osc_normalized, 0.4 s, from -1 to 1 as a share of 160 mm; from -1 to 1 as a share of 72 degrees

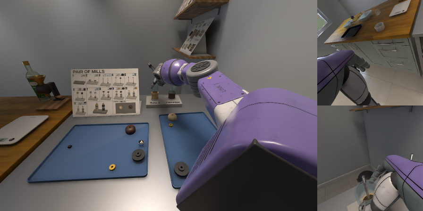R 645 -669 1042, 64 -2 -77, -3 -100 0, 32, tips 15 13 124, 15 76 125, 7 44 63, -10 42 56. L 328 498 1136, 0 0 -100, -100 0 0, 96, tips 15 12 123, 21 -106 124, 4 -106 125, -13 -107 122. Base. Head -52 31. Camera 140 -70 1343, 53 -67 -51, -78 -62 0

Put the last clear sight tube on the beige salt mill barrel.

[-0.007, -0.003, -0.094, 0.000, 0.000, 0.000, 0.65, 0.000, 0.000, 0.000, 0.000, 0.000, 0.000, 0.000, 0.000, 0.000, 0.000, 0.000, 0.000, 0.000, 0.000, 0.000, 0.000, 0.000, 0.000, -1.00, 0.000, 0.000, 0.000, 0.000, 0.000, 0.000, 0.000, 0.000, 0.000, 0.000, 0.000, 0.000, 0.000, 0.000, 0.000, 0.000, 0.000]
